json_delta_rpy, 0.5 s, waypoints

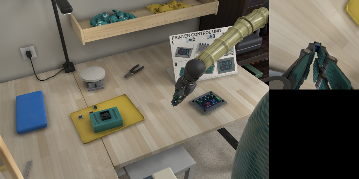R 592 -142 100, 30 5 -95, 95 1 31, 8. Camera 22 687 958, 57 -54 -62, -70 -71 -4

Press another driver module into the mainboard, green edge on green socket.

{"arm": {"position": {"x": -30.4, "y": -82.0, "z": 1.2}, "rotation": {"roll": -12.2, "pitch": 3.1, "yaw": 31.4}, "grip": 0.00}}
